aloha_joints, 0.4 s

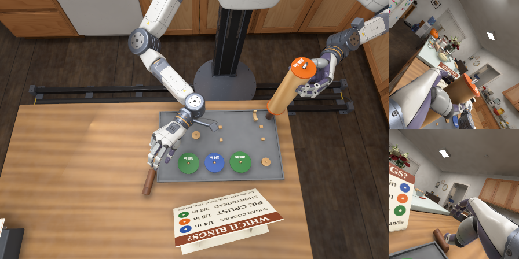R joints 50 37 -58 84 -29 -76 99, 740 -351 107, 68 -39 -62, 40 -51 76, 52, tips 15 14 124, 24 81 125, 6 81 125, -10 40 66, -21 39 59. L joints 57 58 -60 124 16 -19 149, 548 63 286, 16 -99 0, -99 -16 0, 52, tips 16 -14 124, 24 -81 125, 7 -81 125, -10 -43 56, -22 -42 51. Torso joints 702. Base. Camera 920 -243 880, -35 1 -94, 3 100 0
[0.988, 1.006, -1.055, 2.158, 0.273, -0.335, 2.596, 0.55, 0.016, -0.014, 0.124, 0.024, -0.081, 0.125, 0.007, -0.081, 0.125, -0.010, -0.043, 0.056, -0.022, -0.042, 0.051, 0.871, 0.641, -1.010, 1.464, -0.506, -1.328, 1.725, 0.54, 0.015, 0.014, 0.124, 0.024, 0.081, 0.125, 0.006, 0.081, 0.125, -0.010, 0.040, 0.066, -0.021, 0.039, 0.059, 0.702, 0.000, 0.000, 0.000]

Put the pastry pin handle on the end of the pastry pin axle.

[0.989, 1.006, -1.057, 2.156, 0.275, -0.335, 2.596, 0.39, 0.018, -0.054, 0.112, 0.022, -0.061, 0.121, 0.006, -0.060, 0.119, -0.011, -0.042, 0.056, -0.022, -0.042, 0.051, 0.910, 0.537, -0.883, 1.310, -0.377, -1.391, 1.794, 0.50, 0.015, 0.015, 0.124, 0.024, 0.077, 0.125, 0.006, 0.078, 0.125, -0.010, 0.040, 0.065, -0.021, 0.039, 0.060, 0.701, 0.000, 0.000, 0.000]
